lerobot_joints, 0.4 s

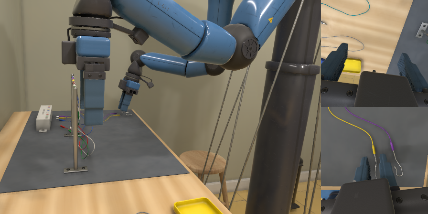R joints 36 -8 104 12 -84 -45, 389 -386 37, 29 4 -96, 15 -99 0, 20. L joints 7 29 86 0 -115 -7, 589 276 199, 0 0 -100, 0 -100 0, 94. Torso joints 757. Base. Camera 634 747 319, -34 -91 -23, -94 33 6
{"right_j1.pos": 36.5, "right_j2.pos": -8.5, "right_j3.pos": 104.2, "right_j4.pos": 12.2, "right_j5.pos": -83.5, "right_j6.pos": -45.0, "right_grip.pos": 22, "left_j1.pos": 6.7, "left_j2.pos": 29.2, "left_j3.pos": 86.0, "left_j4.pos": 0.0, "left_j5.pos": -115.1, "left_j6.pos": -6.8, "left_grip.pos": 100, "t1.pos": 757.3, "forward.pos": 0.0, "left.pos": 0.0, "turn_left.pos": 0.0}

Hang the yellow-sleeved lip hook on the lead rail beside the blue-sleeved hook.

{"right_j1.pos": 34.0, "right_j2.pos": -6.3, "right_j3.pos": 99.8, "right_j4.pos": 11.6, "right_j5.pos": -80.8, "right_j6.pos": -43.1, "right_grip.pos": 22, "left_j1.pos": 6.7, "left_j2.pos": 29.2, "left_j3.pos": 86.0, "left_j4.pos": 0.0, "left_j5.pos": -115.1, "left_j6.pos": -6.8, "left_grip.pos": 100, "t1.pos": 757.3, "forward.pos": -0.1, "left.pos": 0.0, "turn_left.pos": 0.0}
